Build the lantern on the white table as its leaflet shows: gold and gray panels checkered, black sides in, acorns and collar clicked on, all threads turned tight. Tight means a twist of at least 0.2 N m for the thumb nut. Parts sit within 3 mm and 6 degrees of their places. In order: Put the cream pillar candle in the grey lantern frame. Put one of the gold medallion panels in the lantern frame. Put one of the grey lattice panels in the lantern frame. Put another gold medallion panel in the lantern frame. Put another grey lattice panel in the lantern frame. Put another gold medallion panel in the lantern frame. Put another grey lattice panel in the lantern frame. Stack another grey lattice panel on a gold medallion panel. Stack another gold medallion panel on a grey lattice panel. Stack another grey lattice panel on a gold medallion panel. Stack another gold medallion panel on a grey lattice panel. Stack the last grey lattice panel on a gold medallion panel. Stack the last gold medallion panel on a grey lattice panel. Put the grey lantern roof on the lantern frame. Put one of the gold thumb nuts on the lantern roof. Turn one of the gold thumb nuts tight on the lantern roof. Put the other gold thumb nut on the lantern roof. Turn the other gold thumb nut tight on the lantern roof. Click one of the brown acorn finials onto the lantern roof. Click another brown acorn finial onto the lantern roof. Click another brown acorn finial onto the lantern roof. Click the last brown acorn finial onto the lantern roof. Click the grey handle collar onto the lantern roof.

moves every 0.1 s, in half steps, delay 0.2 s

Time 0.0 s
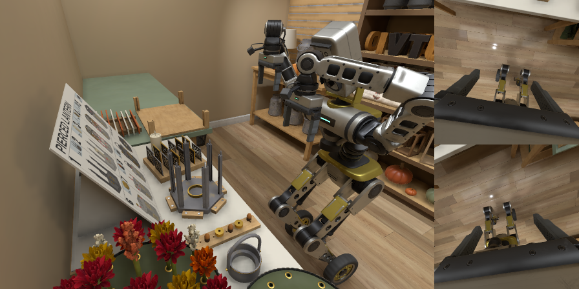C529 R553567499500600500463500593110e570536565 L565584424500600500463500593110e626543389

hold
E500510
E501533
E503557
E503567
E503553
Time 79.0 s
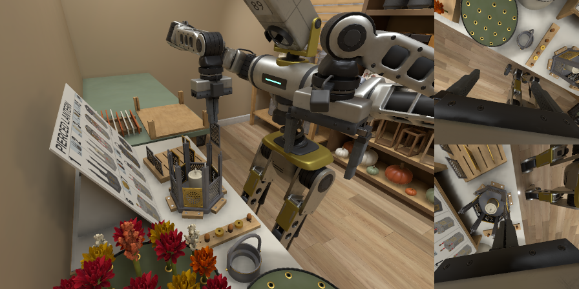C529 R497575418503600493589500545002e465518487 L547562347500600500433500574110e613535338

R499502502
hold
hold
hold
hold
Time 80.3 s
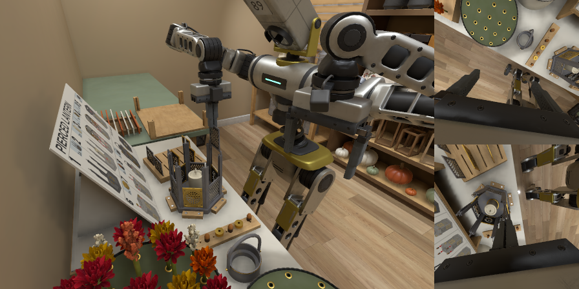C529 R496576419503600493589500545002e465519488 L547562347500600500433500574110e613535338

R502510501504500502500
R501510498507500504500
R501510498508500502500
R501508498508500502500
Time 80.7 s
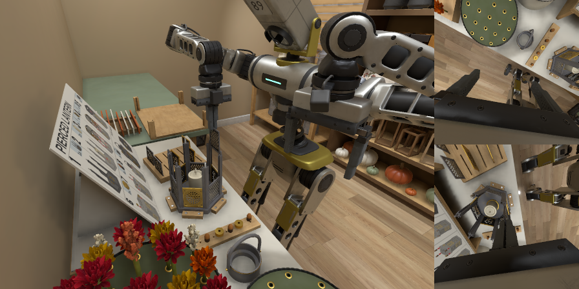C529 R496579418503600494589500545002e464520488 L547562347500600500433500574110e613535338

hold
hold
hold
R500528500504500502500
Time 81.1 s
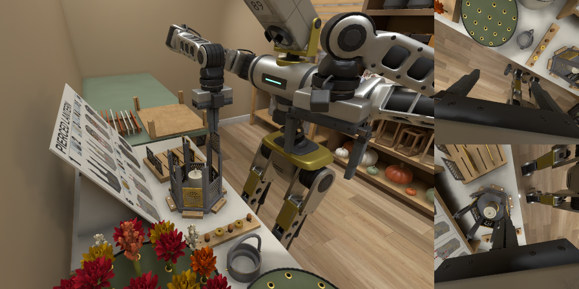C529 R497580418502600498589500545002e465520484 L547562347500600500433500574110e613535338

R501558498505500503500
R501572498505500503500
R500568500
R500546500
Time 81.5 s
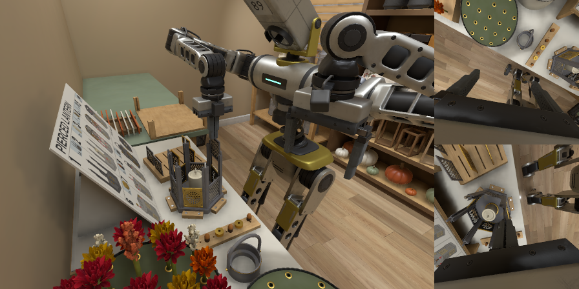C529 R497588418501600500589500545002e465522483 L547562347500600500433500574110e613535338

R500524500
hold
hold
hold
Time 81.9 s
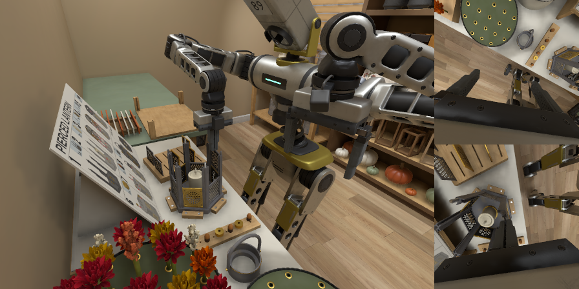C529 R497596418500600500589500545002e464527480 L547562347500600500433500574110e613535338

R500500500500500500520
R500494500
R500472500
R498444504
R490420522500498500500
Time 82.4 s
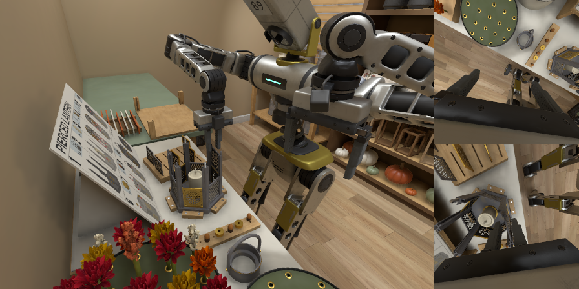C529 R497595418500600500589500545022e464527480 L547562347500600500433500574110e613535338

R478410545500496500500
R463434576500494500500e494474590
R453470602502492501500e491492616
R446506614502490501500
